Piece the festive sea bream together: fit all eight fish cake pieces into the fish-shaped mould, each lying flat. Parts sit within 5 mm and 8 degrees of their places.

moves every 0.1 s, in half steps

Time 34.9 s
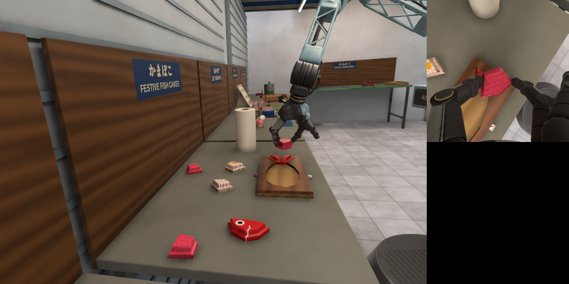C515 R567571503489592538596500527058t500458675i530627655m500540679r470627655e636422526

R485500464502554500500e449526471
R482500462502554500500
R482502462500554500500
R485502466500552500500
R485502468500550500500
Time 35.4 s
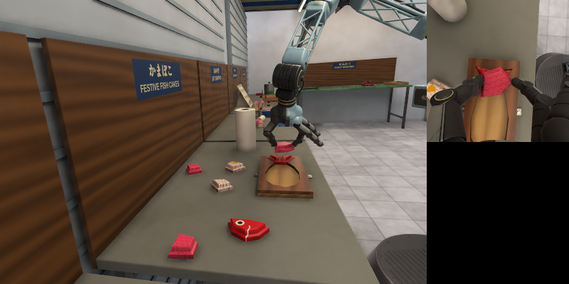C515 R563572493509592539597500477058t500458675i530627655m500540679r470627655e624429519

R485504470500546500500
R486506472500540500500
R488508471500534500500
R487510469500528500500
R488514471500516500500
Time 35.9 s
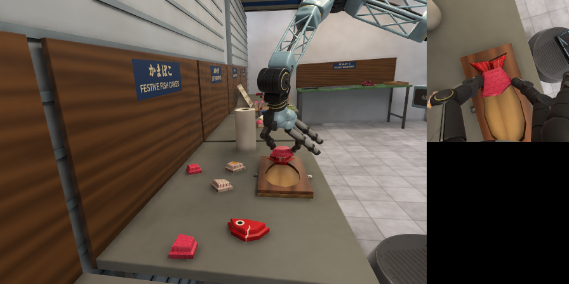C515 R559574485521592534584500446058t500458675i530627655m500540679r470627655e616435514

R490516475500506500500e481524493
R496516484
R497512494
hold
hold
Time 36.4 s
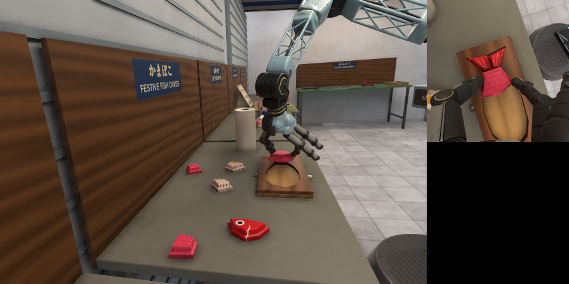C515 R558577482522591534584500446058t500458675i530627655m500540679r470627655e612439513

hold
R500506500494502501500
R500514500490502499500
R500524502
R498528500
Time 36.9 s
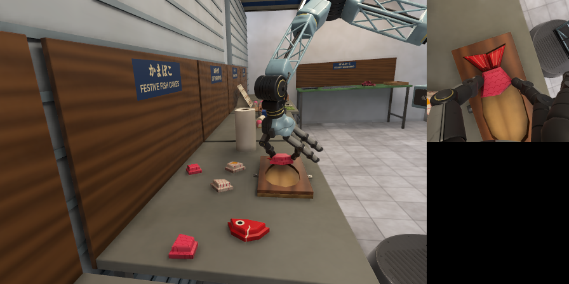C515 R558581482522593530583498445058t500458675i530627655m500540679r470627655e613441515

R500526498
R502522500
R502516500
R500510500
R500504500
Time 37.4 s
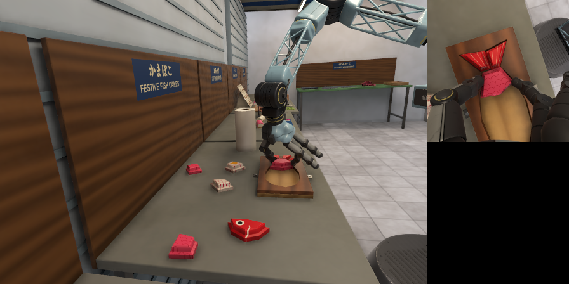C515 R558586482522593530583498445058t500458675i530627655m500540679r470627655e610445515

hold
Rt500498502m500494499
Rt500499502m500493499
Rt500494502m500503500
Rt500492500m500506500
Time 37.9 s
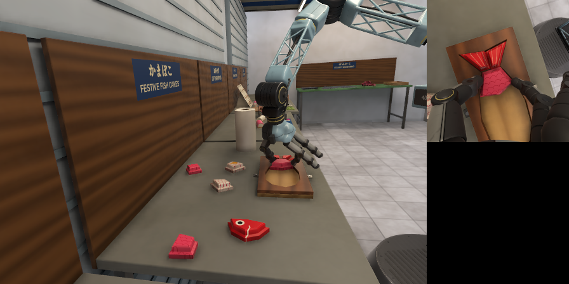C515 R558585482522593530583498445061t500456676i530627655m500540679r470627655e611444515

Rt500493499m500507501
Rt500496498m500507500
Rt500497498m500503500
Rt500499498m500500499
Rt500502499m500499500
R500500500t500502501
hold
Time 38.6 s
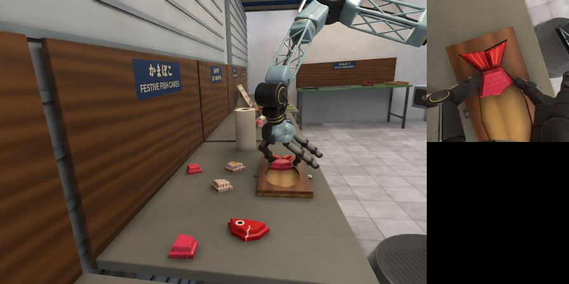C515 R558586482522593530583498445071t500452674i530627655m500546679r470627655e610445515

Rt500500502
Rt500500502m500500499
Rt500500502
Rt500500502
R500500500
R500492500t500499500
R498478500t500498499
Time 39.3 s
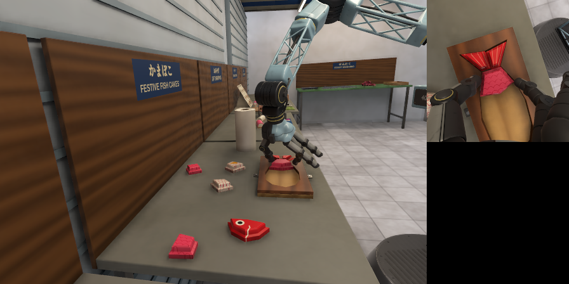C515 R558584482522593530583498445071t500452677i530627655m500546678r470627655e611444515

R487456494499502504500
R471442484496506511500t500499499
R452450475492514525500
R439468469488524540500
R432482463483528547500e524472509
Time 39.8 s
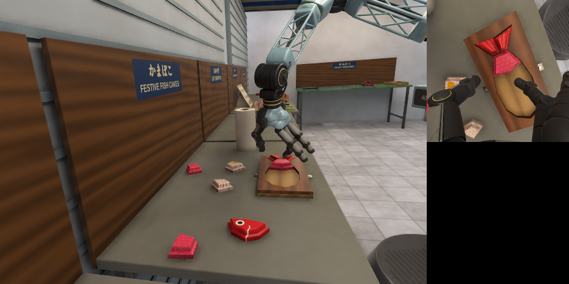C515 R547573476504597522574512434072t500451676i530627655m500546678r470627655e616435514

R427488460481530547500e518480510
R423496459476530544500e510488503
R419500457474532542500e501494496
R415502456472534541500e493502491
R410502453471534537500e486508486
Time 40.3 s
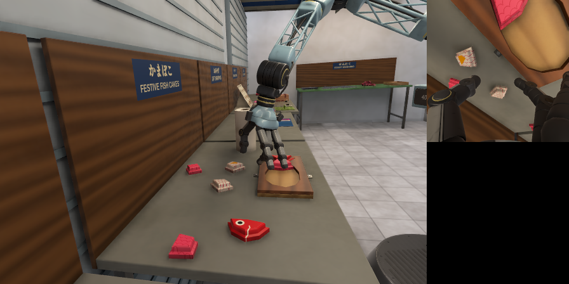C515 R524572464471596505545518412072t500451676i530627655m500546678r470627655e617432513

R410508451468536531500
R408512453468534527500
R417518458473530520500
R430522464478524515500
R445526470485514510500
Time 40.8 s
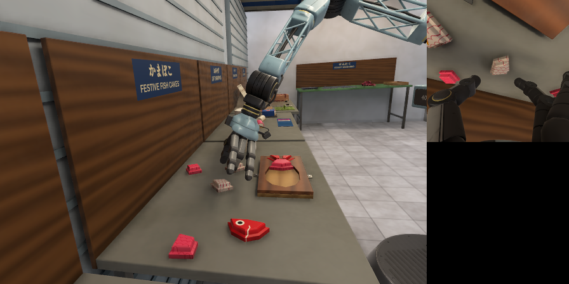C515 R503576453454589493517501401072t500451676i530627655m500546678r470627655e609440508

R463530481
R480528491
R491520495
R498508498
hold
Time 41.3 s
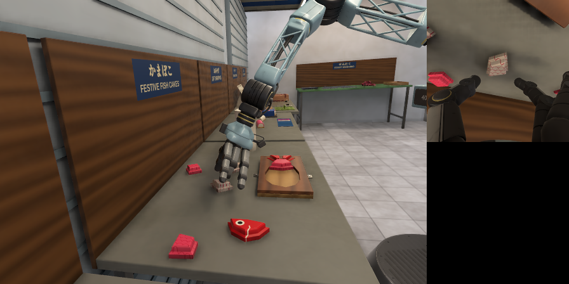C515 R498581451453588492516500401072t500451676i530627655m500546678r470627655e605446506

hold
R500510502t500502500i500498502m500498500r500498502
R500522500t500505500m500495500
R500532500t500509500
R500534500t500505500m500495500
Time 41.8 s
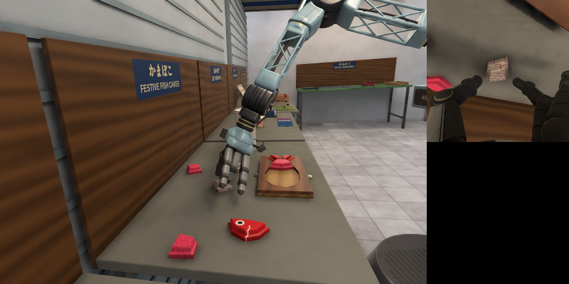C515 R498586451453588493516500401063t500456676i530625657m500542678r470625657e603449505

R500526502t500505500m500495500
R500516500t500504500m500495500
R500506500i500499501r500499501
Rt500501500i500500499m500499500r500500499
Rt500502500i500499500m500497500r500500499
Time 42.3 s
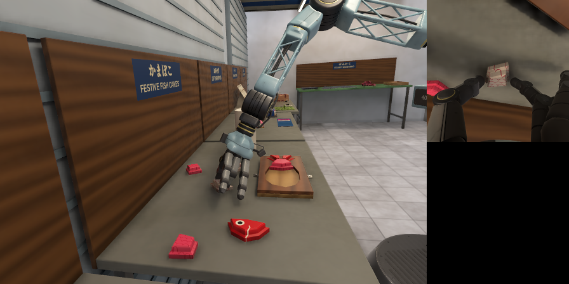C515 R498589451453588492516500401054t500460676i530624658m500537678r470624658e602451505

Ri500501499m500499500r500501499
Rt500508500i500500501m500496500r500500501
Rt500508500i500500501m500496501
Rt500507500i500501499r500501499
Ri500502498m500495500r500502498
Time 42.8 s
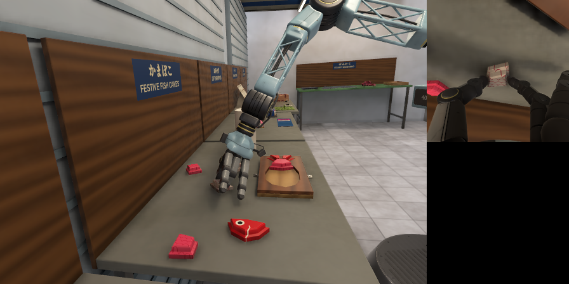C515 R498589451453588492516500401041t500468676i530624658m500532679r470624657e602451505

Rm500494500
Rm500494500
Rt500502500m500494499
Rm500493498
Rt500504499m500492498
Rt500505499
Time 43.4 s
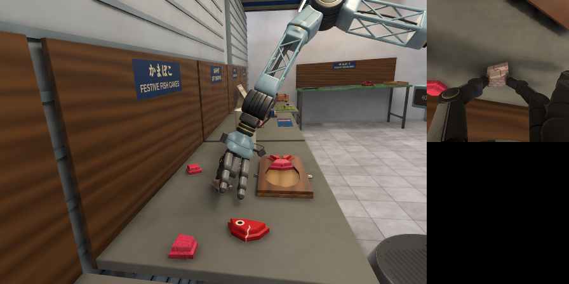C515 R498589451453588492516500401036t500468676i530625657m500528679r470625657e602451505

Rt500506498
Rt500507498m500493498
hold
R500498500
R500488500
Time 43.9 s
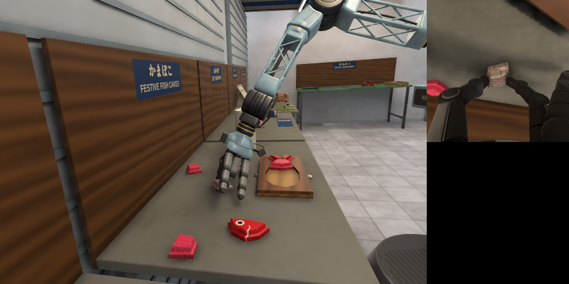C515 R498589451453588492516500401035t500469676i530625657m500528679r470625657e602451505

R502474500
R510454503500496500500
R517440506500492500500
R519446507500490500500
R519468505500488500500
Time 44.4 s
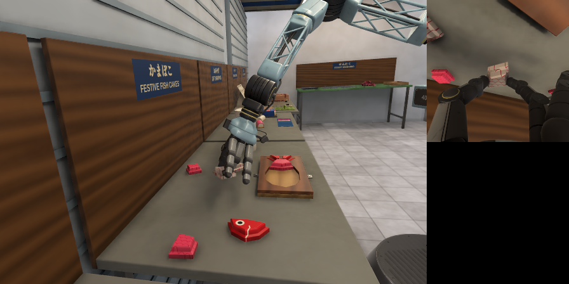C515 R502577452453588490522501402035t500469676i530625657m500528679r470625657e607443508

R511486504
hold
hold
hold
hold
hold
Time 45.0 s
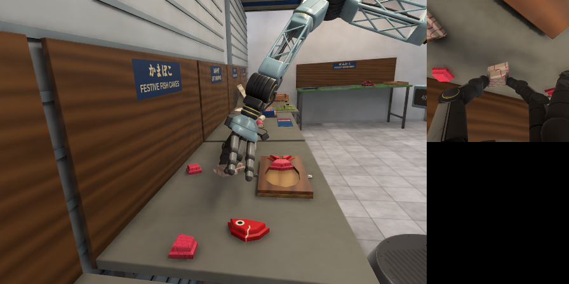C515 R503576452453588489524500403035t500469676i530625657m500528679r470625657e609442510

R511492504500492500500
R525486508500482500500
R549480517500470500500e540502569
R566480521500460500500e554512595
R574484525498454498500e562524608
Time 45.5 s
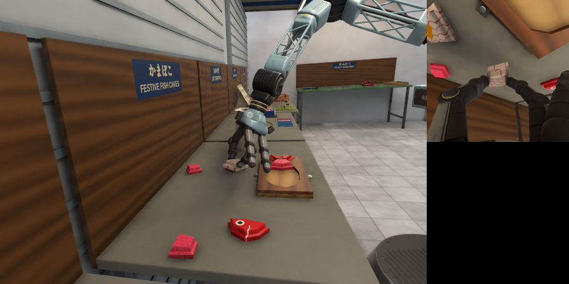C515 R514572456457588479547501412035t500469676i530625657m500528679r470625657e617442522

R578490525498452498500e565540610
R580496525498452498500e567556609
R581498527500450500500e571568609
R583498526500450500500
R585502526498448498500
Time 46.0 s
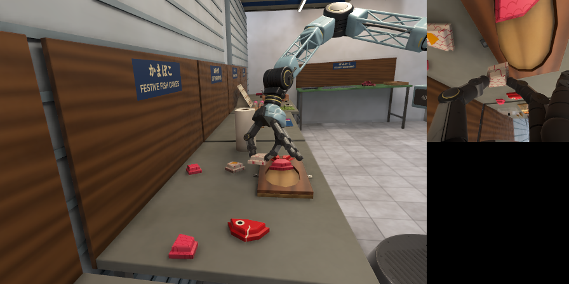C515 R536571462471588463581502441035t500469676i530625657m500528679r470625657e634454549

R587502526498448498500
R580506525498450498500
R572508522500456498500
R563514517500466498500
R557516516500478498500
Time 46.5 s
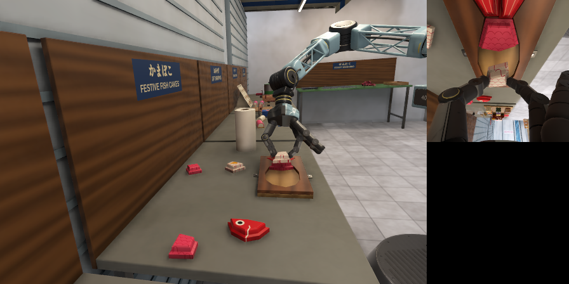C515 R556574468487588454597501475035t500469676i530625657m500528679r470625657e649470564

R544518512500488498500
R529518508
R517518504
R507512503
R502506500
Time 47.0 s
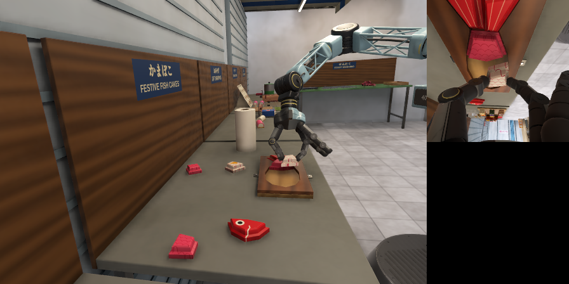C515 R562578470489588454598501479035t500469676i530625657m500528679r470625657e653472567

hold
hold
hold
R498506500502500498500
R498514500502502498500
R498522498
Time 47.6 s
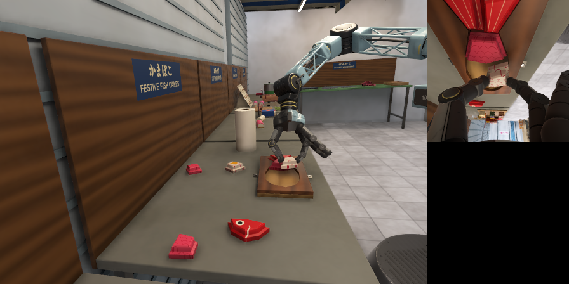C515 R561580470490589455598500478035t500469676i530625657m500528679r470625657e652473567

R500524500
R500522500
R500520500
R500516500
R500512500
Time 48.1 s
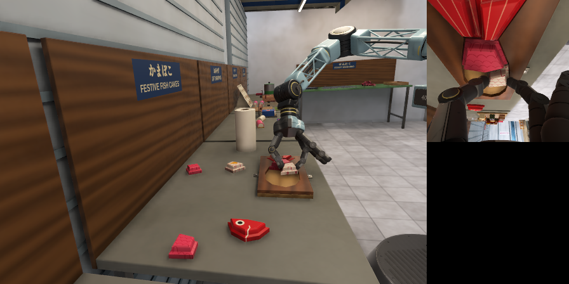C515 R561586470490589455598500478035t500469676i530625657m500528679r470625657e650476566

hold
hold
hold
Rt500492500m500504500
Rt500493500
Rt500493499m500504499
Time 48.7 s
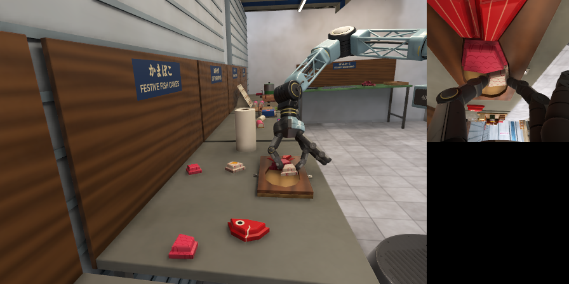C515 R561586470490589455598500478041t500465676i530625657m500530679r470625657e650476566

Rt500496500m500504500
R500502500t500499500m500504500
hold
Rt500501500
R502500500m500502500
Rm500503500
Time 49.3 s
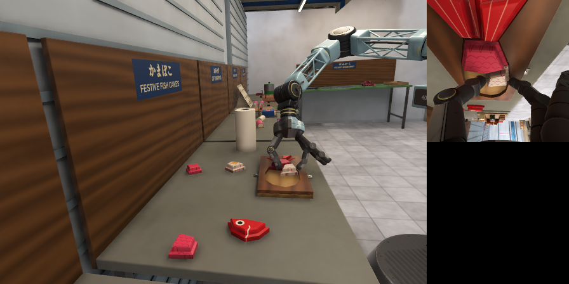C515 R561586470490589455598500478048t500463676i530625657m500534678r470625657e650476566

Rm500503500
Rm500503500
Rm500501500
R500498500t500498500i500501499m500502500r500501499
R500488500t500494500m500505500
R496474501t500491500m500508500
